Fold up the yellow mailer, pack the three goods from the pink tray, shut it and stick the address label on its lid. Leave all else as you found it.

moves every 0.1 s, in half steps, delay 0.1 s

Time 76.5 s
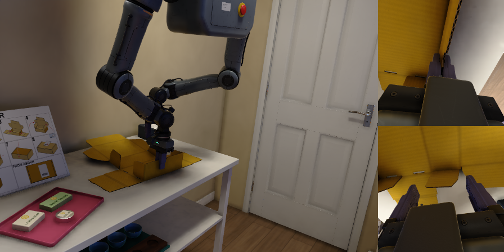C514 R475630649500600500423500563091e553541641 L486639592500600501577501436007e449540526

R505548505
R513526495500502500500
R523502483
R530488476
R534482473
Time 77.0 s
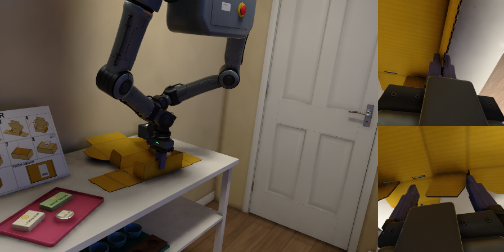C514 R478635647500600500424500565091e554541642 L486639592500600501577501436007e449540526

R537482471
R541486468500500498500
R544492463
R546498461
R546504461
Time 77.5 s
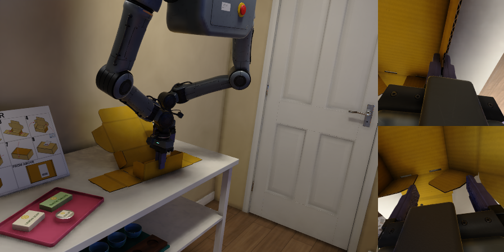C514 R486629640498600502425497566092e566540639 L486639592500600501577500436007e449540526

R546512463497498494488
R540520466
R532524474 L505516495498496500519
R521522484
L507516493498496498500
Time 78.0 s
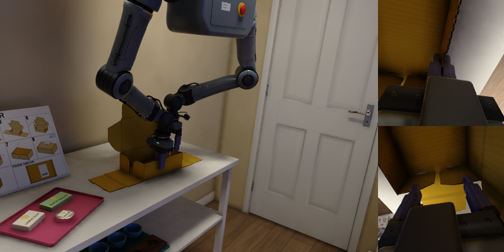C514 R493630634499600501424499565079e574539638 L486639592499600501577501436007e449540526

hold
L503500495
hold
L501494496
L500462498500502500500e492496489
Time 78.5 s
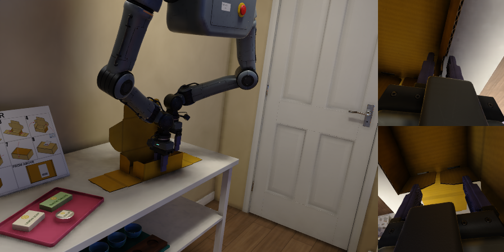C514 R493630633500600500424499565079e573539637 L486641592500600500578500438026e450540527

R515518491500500500489 L495430497500504500506e494496477
L481428487498494500500e500500459
L466440472498480500509
L442460452500462500500
R509516494 L423478439500448500504
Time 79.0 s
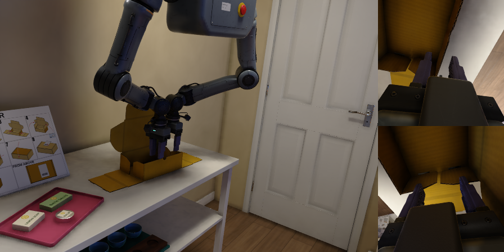C514 R494630633499600500424499565067e574539638 L480624589500600500584500445035e449540517

L414488431498440500500
L416492432498438500503
R507516495500500498500 L414502435498438500500
L413516437500438500504
L415526439500438502500e491476453
